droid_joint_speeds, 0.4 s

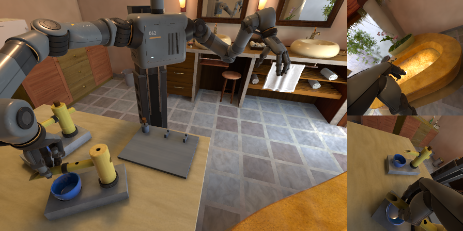R joints 72 80 -94 47 -69 98 -12, 505 -568 153, 25 -4 -97, -95 18 -25, 18, tips 18 31 123, 25 65 125, 6 65 124, -14 43 56. L joints 11 54 11 132 52 -99 31, 501 342 288, 0 0 -100, -100 0 0, 96, tips 17 13 122, 29 -106 123, 6 -107 125, -18 -107 121. Torso joints 685. Base. Camera 930 -415 553, -70 41 -58, 50 87 1

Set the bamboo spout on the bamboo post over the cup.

[0.03, 0.02, 0.03, 0.17, 0.00, -0.02, 0.16, 0.97, 0.000, 0.000, 0.000, 0.000, 0.000, 0.000, 0.000, 0.000, 0.000, 0.000, 0.000, 0.000, 0.00, 0.00, 0.00, 0.00, 0.00, 0.00, 0.00, 0.00, 0.000, 0.000, 0.000, 0.000, 0.000, 0.000, 0.000, 0.000, 0.000, 0.000, 0.000, 0.000, 0.000, 0.000, 0.000, 0.000]
